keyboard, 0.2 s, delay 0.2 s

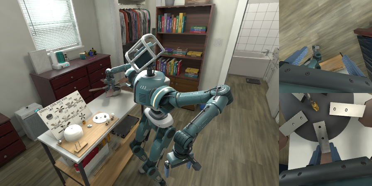R -361 776 1498, 0 100 1, 100 0 2, 26. L 160 675 427, -1 100 0, -94 -1 -34, 110. Base. Camera 906, -2 49 87, 100 4 0

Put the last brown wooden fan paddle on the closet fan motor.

R> f4 x25
